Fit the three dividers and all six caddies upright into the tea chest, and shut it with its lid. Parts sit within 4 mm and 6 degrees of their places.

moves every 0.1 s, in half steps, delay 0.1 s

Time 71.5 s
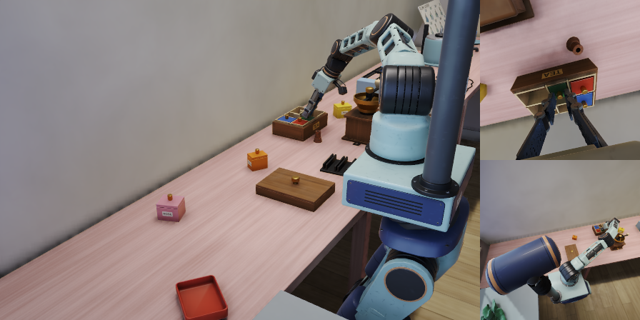C526 R560661694463589527442501419022e603570593

R478454471499498497500
R458456445498496495508e507422481
R443466427496494494500
R436480418494494494500
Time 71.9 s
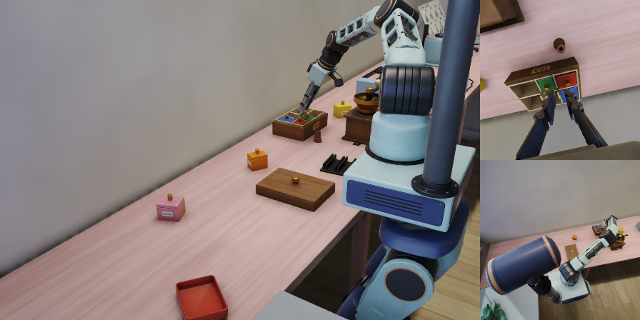C526 R552652683465590526444502417030e604555589

R433488415494494494500
R432492410494492494500
R435494413494492494500
R431498414494492494500
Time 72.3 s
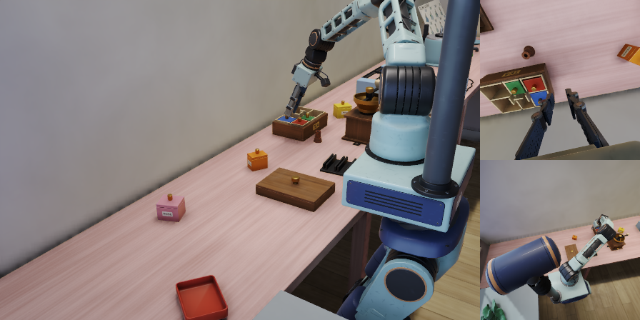C526 R538650665468593521448501414030e597541584

R429500413494492494500
R433500415496494494500
R436500416496494492500
R434500415494492492500e452470479
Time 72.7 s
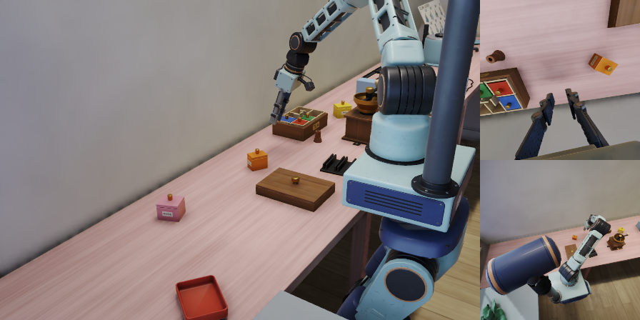C526 R523650646472595517453501412030e586531579

R433500415494492494500
R431500412494494494500
R433500415496494492500
R431502412496492492500
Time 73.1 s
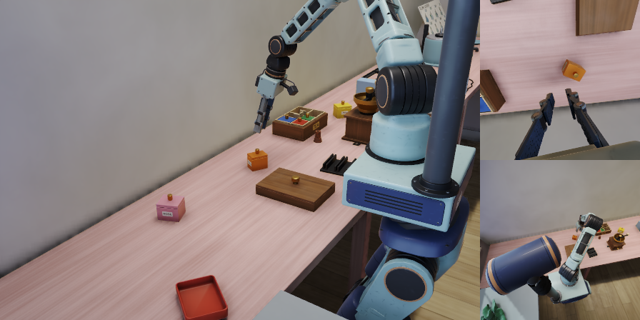C526 R508650627476596512457501410030e574526573

R433500413496492492500
R435498413496494492500
R433500413496494492500
R434500415496494492500
